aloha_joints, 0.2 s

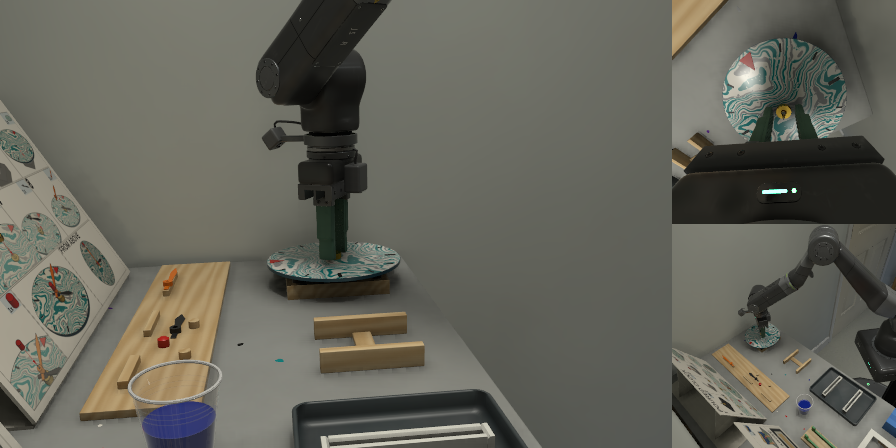R joints 16 59 68 1 52 156, 621 -223 49, 0 1 -100, 15 -99 -1, 31. Torso joints 492. Camera 183 490 275, 51 -83 -23, -86 -51 -3
[0.273, 1.038, 1.190, 0.010, 0.913, 2.715, 0.28, 0.492]

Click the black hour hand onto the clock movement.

[0.273, 1.037, 1.196, 0.010, 0.901, 2.716, 0.28, 0.492]
